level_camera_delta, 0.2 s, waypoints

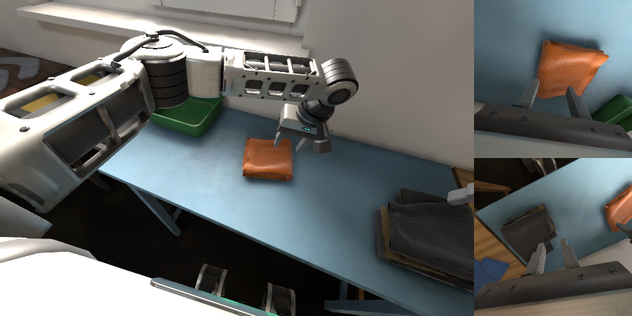R 349 251 111, -5 98 21, -82 -15 54, 30. L 142 369 339, -13 97 20, -97 -16 15, 54. Base. Head 14 52. Camera 1232, 0 78 62, 100 0 0

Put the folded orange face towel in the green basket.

R506498491499502499500 L512505499500500500500 B500500500
